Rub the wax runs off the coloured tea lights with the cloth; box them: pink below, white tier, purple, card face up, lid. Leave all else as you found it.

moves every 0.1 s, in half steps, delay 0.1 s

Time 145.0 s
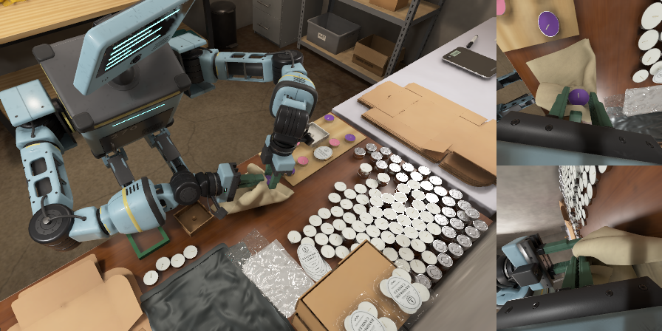C549 R509668385592524532477597492003e386659341 L513672387481598493512495401036e530632466

L500500491513434505500
L503500486521394508500
L503502488520402506500e495488489
L499502498503482501500e498490496
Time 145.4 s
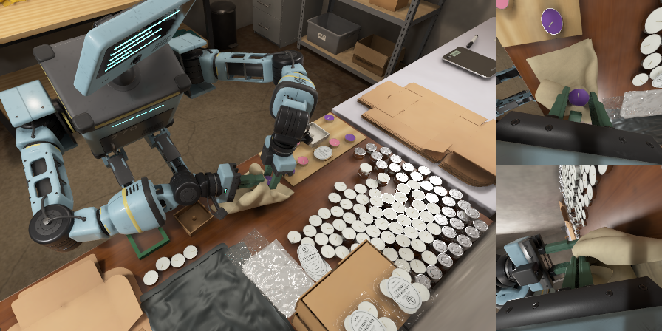C549 R509668385592524531477597492003e386659341 L514673386480598493538501408036e530631465

L496498506485568496500
L494500511478606494500
L497500512481600495500
L505496507493536499500
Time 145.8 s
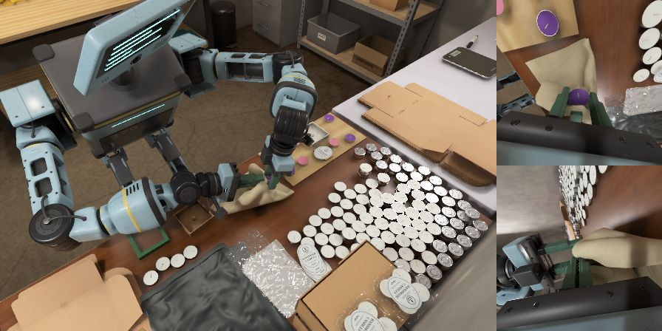C549 R509668385592524532477597492003e386659341 L513673387480598493511495401036e530632466

L516490502505470502500e500486504
L535492505511448504500
L546494511510454502500
L532498508507472501500
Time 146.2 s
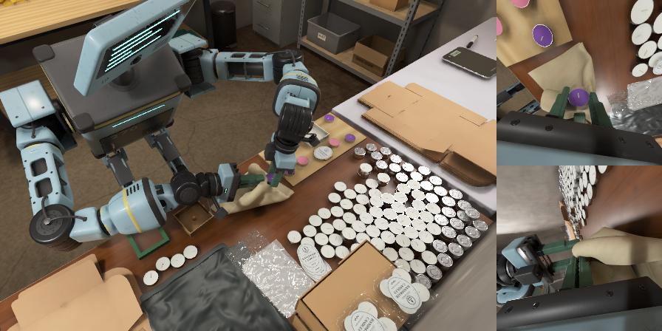C549 R509668385592524532477597492003e386659341 L517672388480598493513495401036e530631467

hold
L500500500
hold
hold
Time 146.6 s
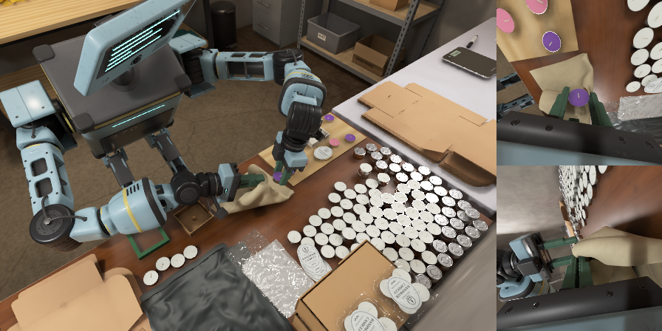C549 R509668385592524532477597492003e386659341 L521671389480598493525498403036e531631468

L517500508
L537502519499506498500
L554504544498522496500
L564508568498538494500
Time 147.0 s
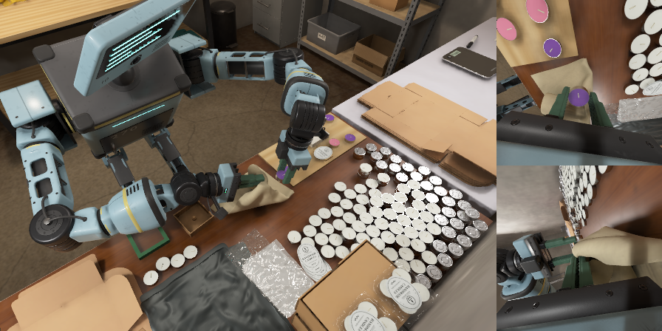C549 R509668385592524532477597492003e386659341 L525671391481598493523498403036e531631470

L571510585498548494500e512510567
L575512594497556493500e508506575
L576512596497558493500e506506569
L574512596497558493500e503508566
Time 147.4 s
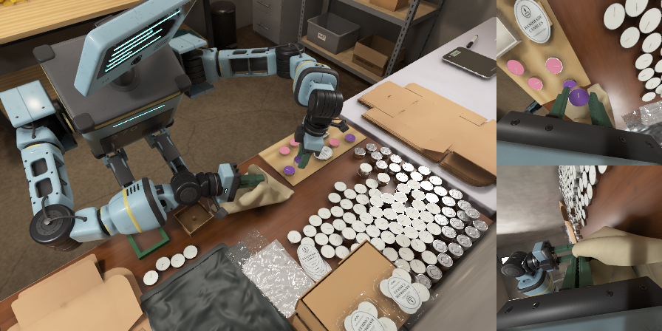C549 R509668385592524532477597492003e386659341 L540674408484599497488495401036e534633484

L576512596496558491500e500510565
L575512594496560491500e497508563
L576514596498560490500
L576512596498560490500
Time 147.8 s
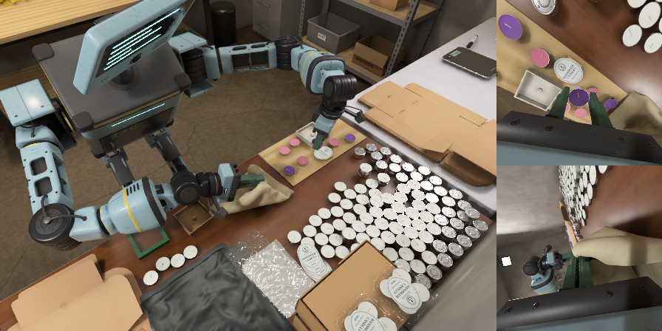C549 R509668385592524532477597492003e386658342 L557676430489599500446494416036e533635499

L574512595497558493500
L571510589497556493500
L565516579497550493500
L552524565497542493500
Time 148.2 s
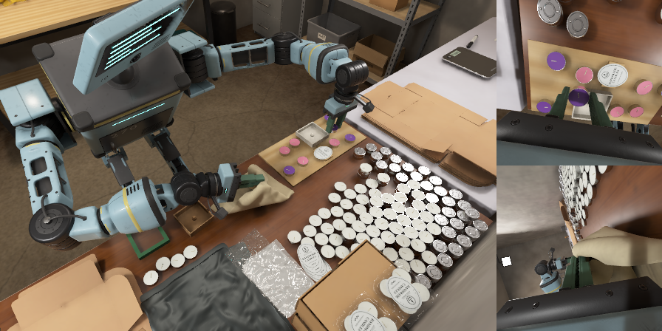C549 R509668385592524532477597492003e386658342 L574679450496600501415497448036e531638511

L532538538498526494500
L513548516501510497500
L504542505
L501528502500500500500
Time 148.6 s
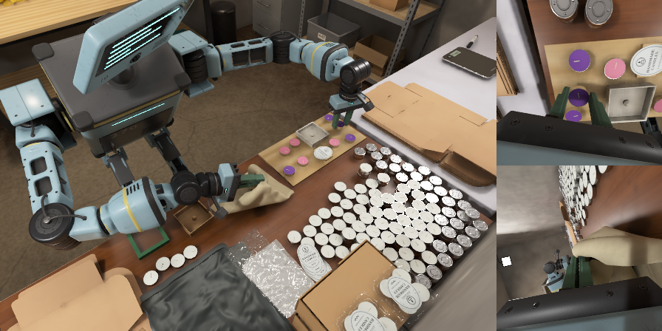C549 R509668385592524532477597492003e386658342 L581687460500600500406500466036e530640516

hold
L500502500500500500510
L499502498
hold
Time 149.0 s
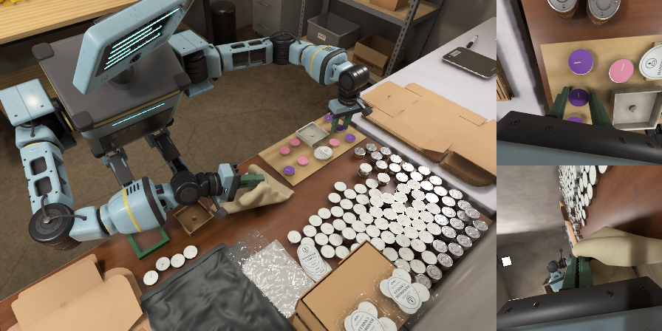C549 R509668385592524532477597492003e386658342 L581691460500600500406500467045e530641517

hold
hold
hold
L500480500500502500500
L499462503500508500500
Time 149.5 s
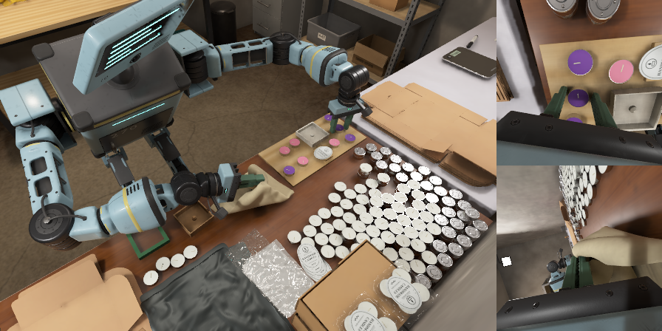C549 R509668385592524532477597492003e386658342 L581690460500600500406500467046e530641516

L493464514500536500500
L488474527500566500500
L483486536498588501500
L480494539499598503500
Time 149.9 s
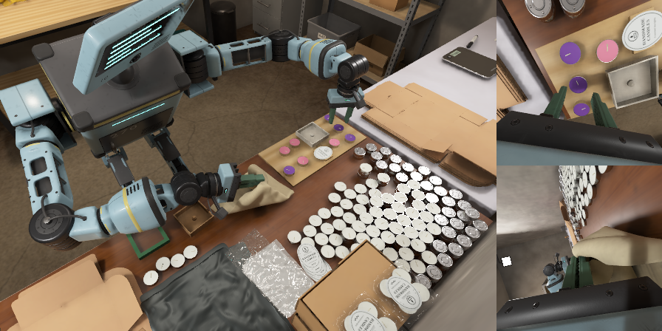C549 R509668385592524532477597492003e386658342 L579683464500600500400500502046e529640519

L480500539501596502500
L483502536500586500500
L484506529500560500500
L489508520500530500500
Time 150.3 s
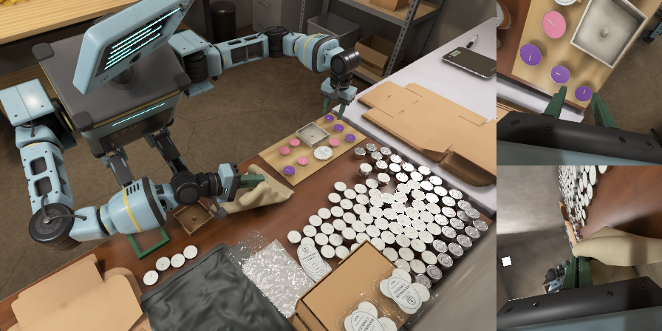C549 R509668385592524532477597492003e386658342 L575683472500600500423500564046e525640528

L494506511500512500500
hold
hold
hold
L500506500500512500500
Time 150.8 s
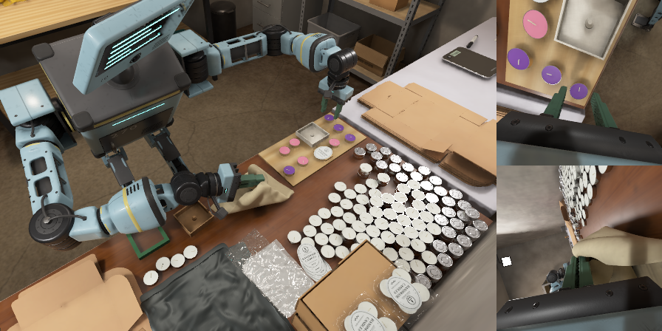C549 R509668385592524532477597492003e386658342 L574685474500600500429500571046e523641531

L501512502500526500500
L501518502501540502500
L500522500500546500500
L500522500500532500500
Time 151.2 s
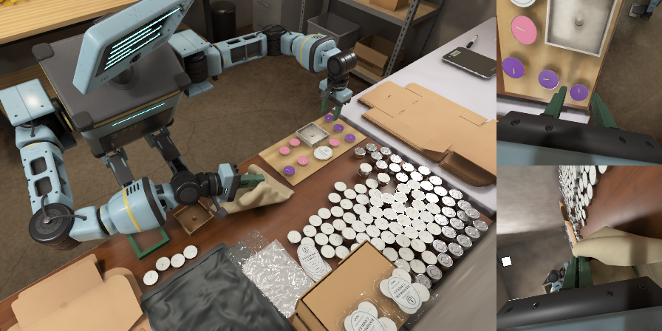C549 R509668385592524532477597492003e386658342 L574687474500600501444500583046e523641531

L499518503500516500500
hold
L500502500500502500495
L500500500
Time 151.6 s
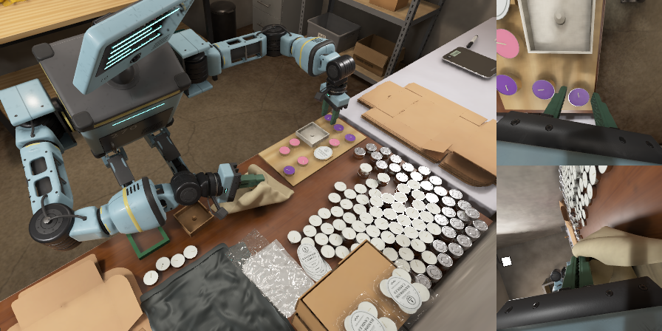C549 R509668385592524532477597492003e386658342 L574691475500600500458500591046e523641532

L500500500500500500495
hold
L500500500500498500495
hold
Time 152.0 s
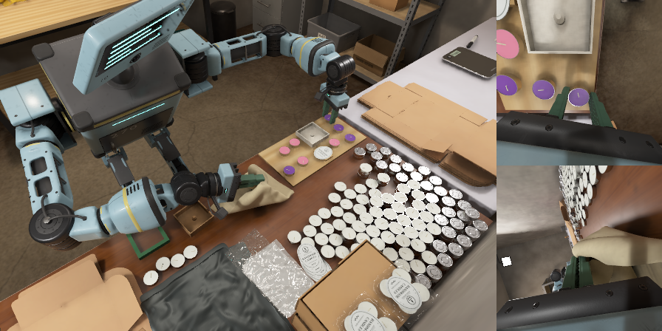C549 R509668385592524532477597492003e386658342 L574691475500600500458500591037e523641532

L500500500500500500495
hold
hold
L500478500
L498456496500498500500
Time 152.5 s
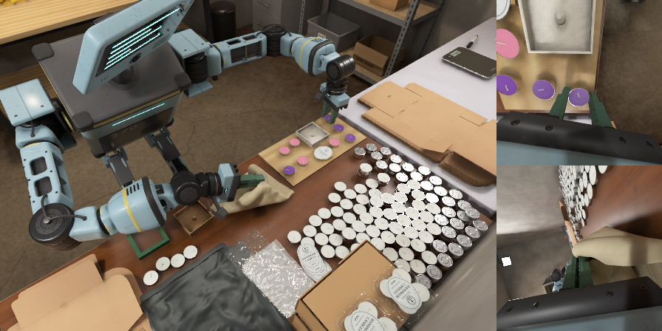C549 R509668385592524532477597492003e386658342 L574691475500600500458500591036e523641532

L489446481501482502500
L479448461503464503500
L465466439506444504500
L455484421508426503500
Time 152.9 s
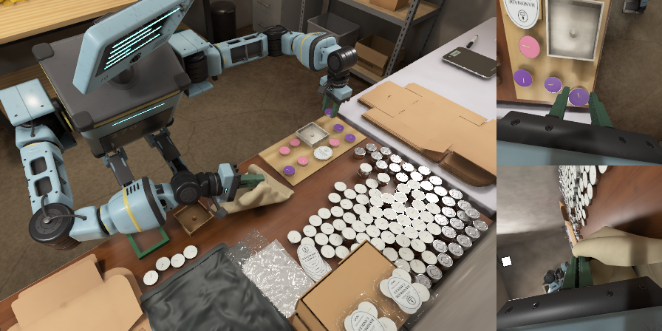C549 R509668385592524532477597492003e386658342 L572680470499600501445499584036e525640528

L452492414509418505500e525496441
L451492412509416505500e523490438
L448492411508416503500e520496435
L448492409508414503500e518500431
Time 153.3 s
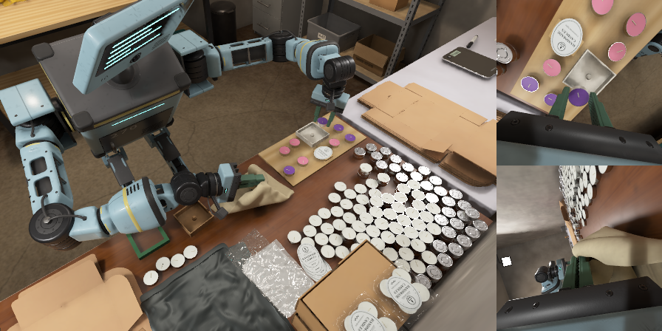C549 R509668385592524532477597492003e386658342 L561677452494600505408492538036e530639516

L447492407507412506500e514490433
L448492405507410506500e511470430
L447490403509408505500e506452432
L444488400509406505500e501458432
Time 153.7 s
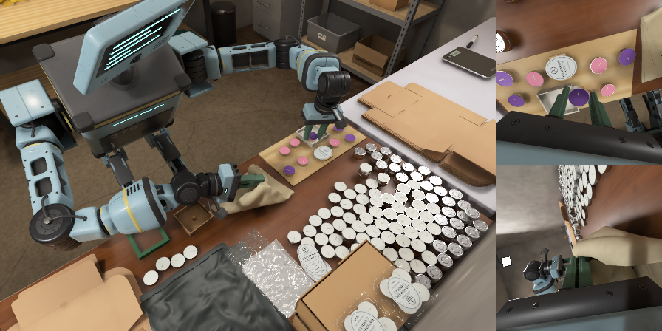C549 R509668385592524532477597492003e386658342 L550675432487599505404488473036e533636500

L443490398508404503500e498474431
L444492396508402503500e496482425
L444490396509402505500
L443490403507412506500
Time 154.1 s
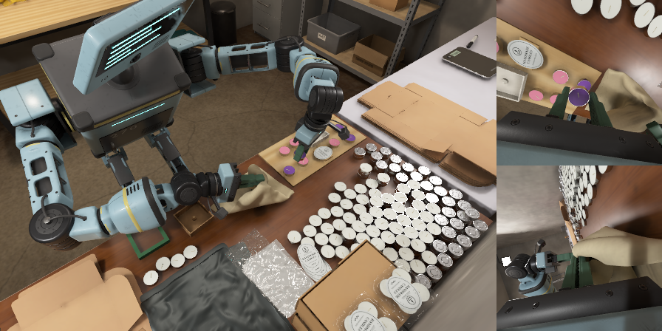C549 R509668385592524532477597492003e386658342 L537673409482598500448490415036e533629484

L443494414506424504500
L448496440503450503500
L453498468501478502500e495490478
L470500487
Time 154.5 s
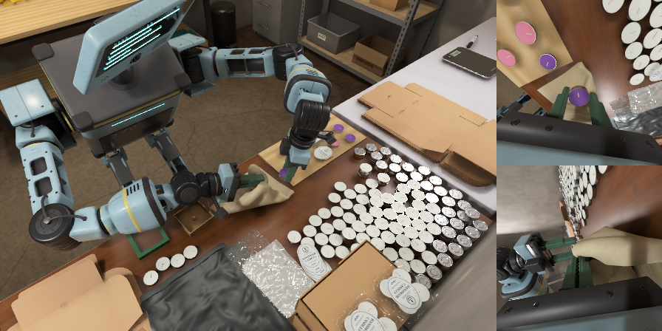C549 R509668385592524532477597492003e386658342 L525671391480598494500494400036e530627470

hold
L498500501
hold
hold
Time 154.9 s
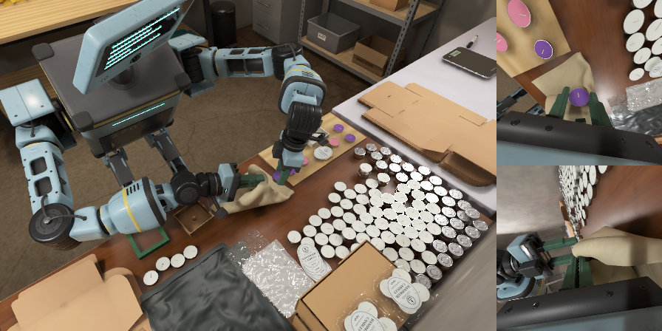C549 R509668385592524532477597492003e386658342 L521671389480598493503494400036e530626469

hold
L480502494499506498500
L461502486497514499500
L463500490493530499500
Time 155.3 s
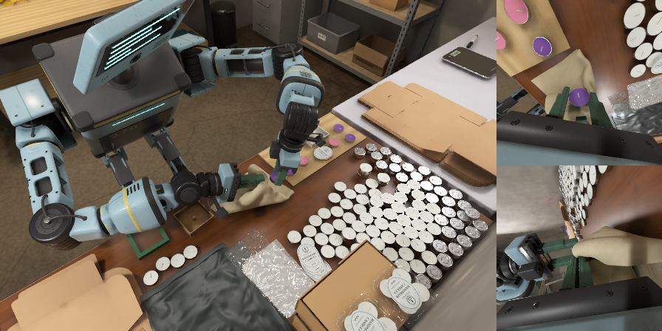C549 R509668385592524532477597492003e386658342 L518671388480598493499493400036e530626468

L476498495492536497500
L491498495503484501500e498494496
L496500491516420506500e493484494
L498500490523390508500e494486492
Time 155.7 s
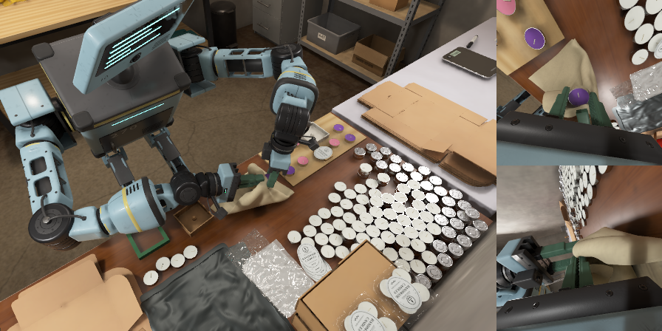C549 R509668385592524532477597492003e385658341 L514671387481598493501493400036e529626467

L500500491520402506500e494486492
L499500498503482503500
L498500505486568497500
L495502509478606494500
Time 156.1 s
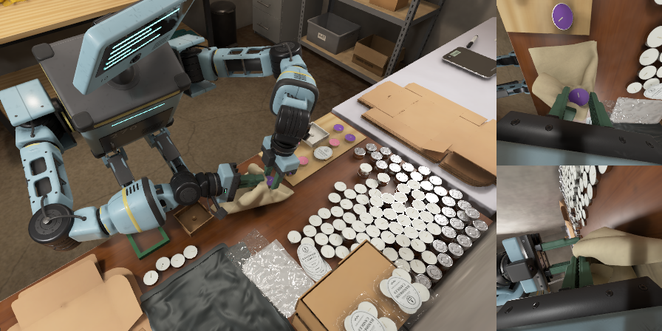C549 R509668385592524532477597492003e386658341 L514671386481598493537501407036e528624465

L495500509480598494500e504510505
L497500503496518500500e502496504
L498500496514434507500
L500502491523394508500
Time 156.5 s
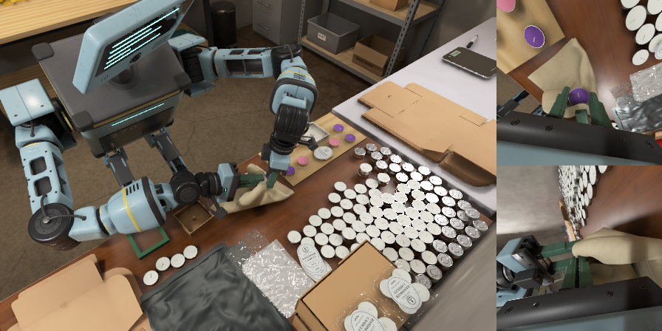C549 R509668385592524532477597492003e385658341 L514672387480598493502493400036e529626467

L502502490520402506500e494486492
L499500498503482501500e498490501
L496500506485568496500
L497500508478606494500
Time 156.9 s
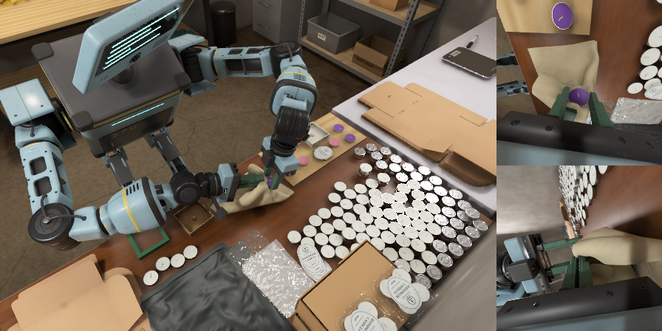C549 R509668385592524532477597492003e385658342 L514672386481598493536500407036e528624466

L497500508481598495500
L498500501496518500500e501498502
L498502496515434504500
L501502493523396508500
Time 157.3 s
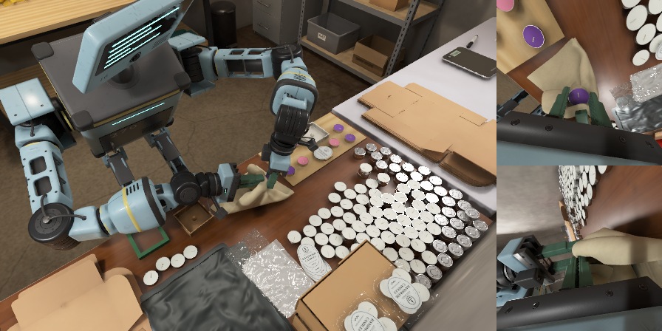C549 R509668385592524532477597492003e385658342 L514672386480598493502493400036e529627467

Re502502499 L501502493520402506500e496488495
L501500497503482501500
L498500505485568496500
L495500509478606494500e505514507
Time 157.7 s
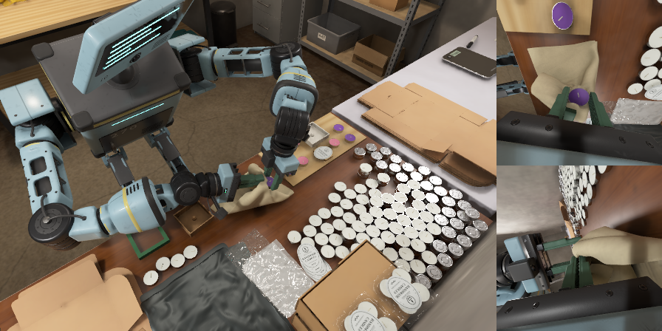C549 R509668385592524532477597492003e386658341 L514672385481598493537500407036e529625466

L495502509481600495500e503508507
L496502502496520500500
L499502494513434505500
L500502491523396508500
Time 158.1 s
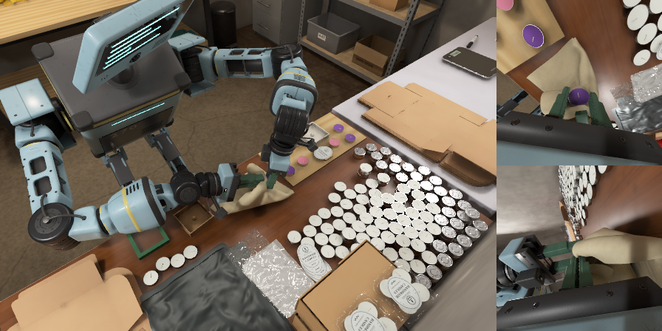C549 R509668385592524532477597492003e385658341 L513673386480598493502493400036e529626467

L503500492520400506500e494486496
L508494499507462501500
L517490508493530499500
L533492516488552498500
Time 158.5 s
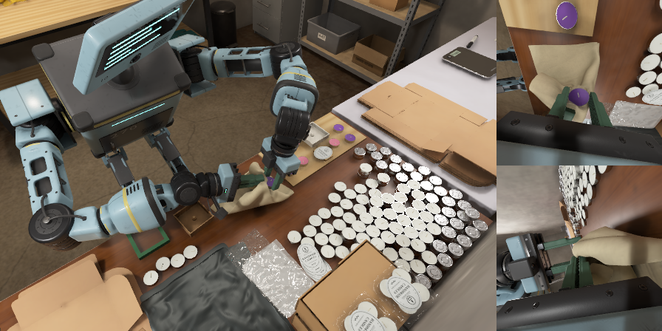C549 R509668385592524532477597492003e386658341 L515672386480598493546503411036e529624466

L541496519492546497500
L527498512495528498500
L511500504
hold
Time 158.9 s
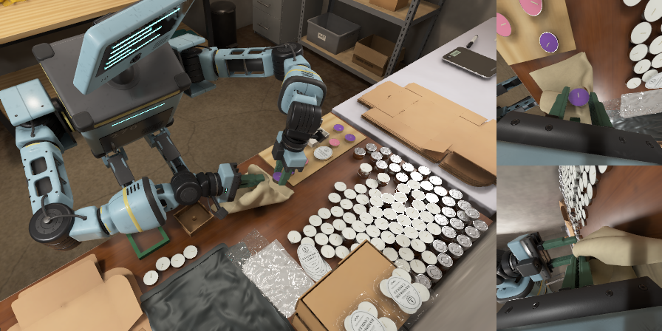C549 R509668385592524532477597492003e386658342 L521671389480598493519497402036e530627469

hold
hold
L479504492504478500500e498492490
L462506482510454502500e490486482
L466502482512446503500
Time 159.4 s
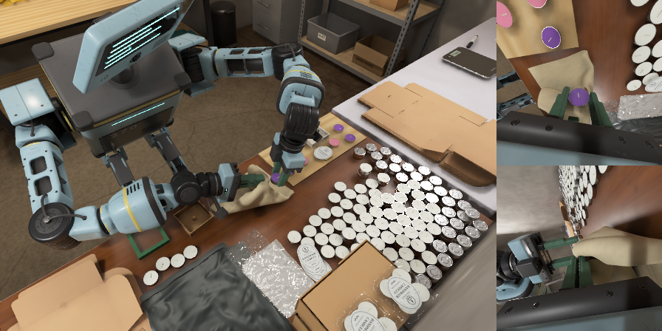C549 R509668385592524532477597492003e386658342 L518672387480598493531499405036e530626468

L478498490508456503500
L488498497496516500500
L493500503483582496500
L494502507478610494500e504512505
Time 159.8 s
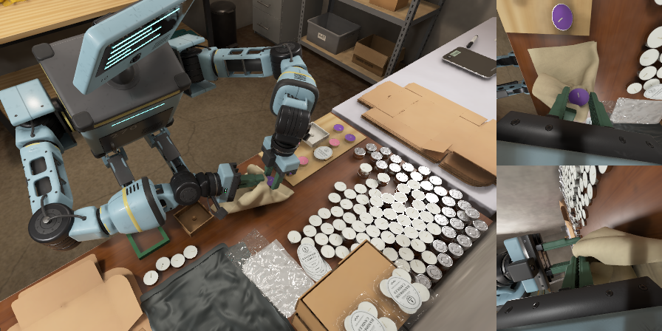C549 R509668385592524532477597492003e386658341 L514672386481598493536500407036e529625466

L494502507480598494500e502506506
L498500501496518500500
L499502494513434505500
Re503502501 L500504491523394508500e495486493
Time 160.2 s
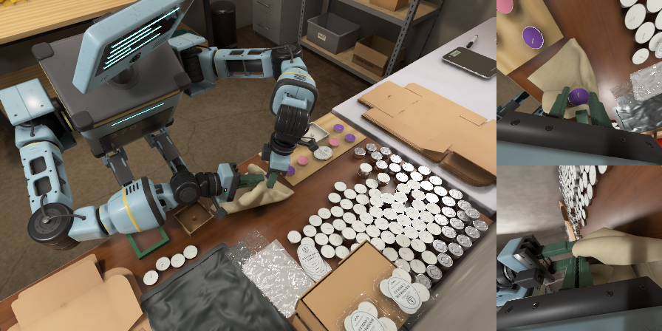C549 R509668385592524532477597492003e385658341 L514672386480598493500493400036e529627467

L501502493520402506500
L499500498503482501500
L496502506485568496500
L495502509478606494500e505512507
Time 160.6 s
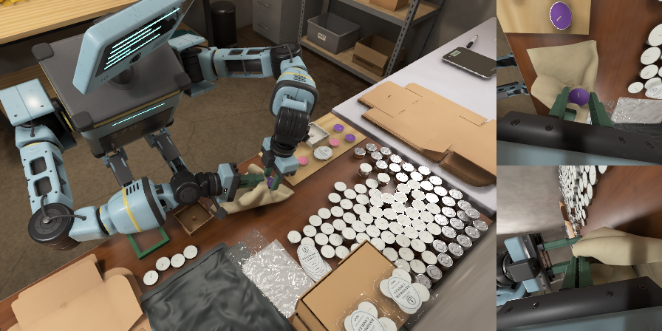C549 R509668385592524532477597492003e386658341 L514673385481598493535500406036e529625465

L496502506480598494500e502506506
L498502501497518499500
L500502496516432506500
L501502493523394508500
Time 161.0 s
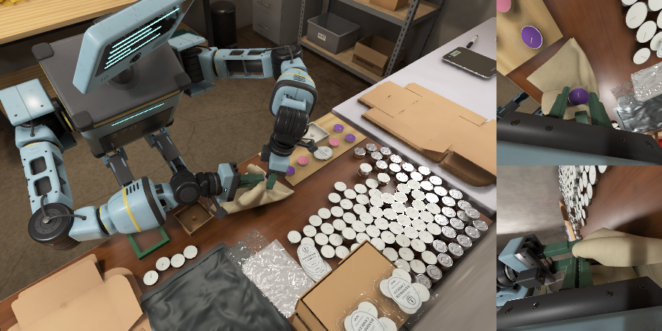C549 R509668385592524532477597492003e386658341 L513673386480598493500493400036e529627466

Re500502500 L503502492520400506500e496484495
L508496499505462502500
L515488509493530499500
L531490517489554496500
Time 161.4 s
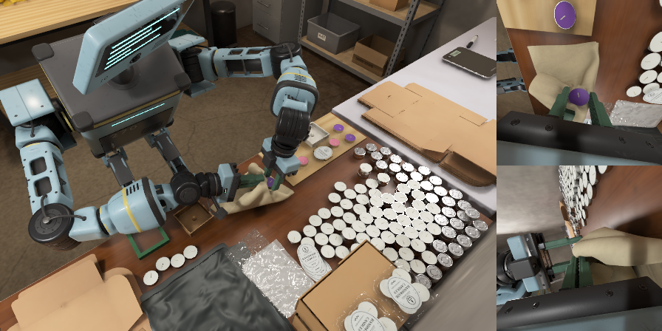C549 R509668385592524532477597492003e386658341 L515673386480598493544502410036e529625466

L543494518492546497500
L529496511495526498500
hold
hold
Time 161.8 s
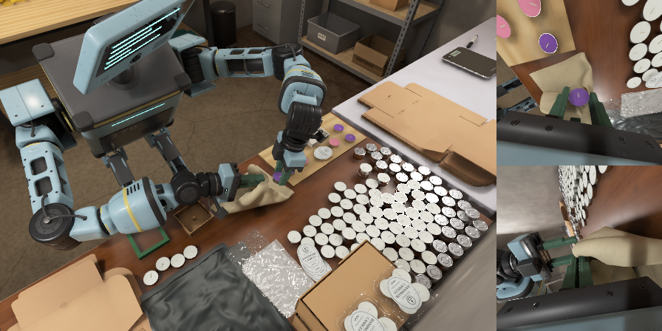C549 R509668385592524532477597492003e386658342 L521671389480598493518496402036e530626469

L500500500
hold
L508500503
L524500511500504500500
L541502530500514500500
